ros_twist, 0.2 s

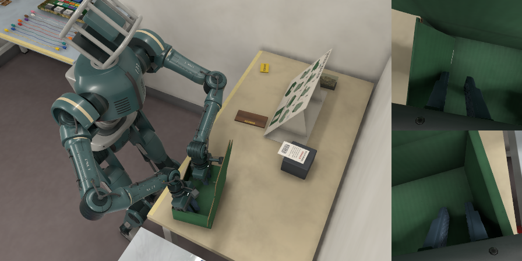R 480 -153 28, 47 1 -88, 16 -98 7, 26. L 455 -10 49, 14 10 -98, 21 -98 -7, 25. Base. Camera 879 -731 1361, -35 54 -77, 86 51 -4

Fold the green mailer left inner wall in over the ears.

right_twist: {linear: {x: 0.002, y: -0.006, z: -0.001}, angular: {x: 0.00, y: 0.00, z: 0.00}}
right_gripper: {position: 0.026}
left_twist: {linear: {x: -0.009, y: 0.052, z: -0.057}, angular: {x: 0.38, y: -0.43, z: 0.06}}
left_gripper: {position: 0.025}
cmd_vel: {linear: {x: 0.000, y: 0.000}, angular: {z: 0.00}}
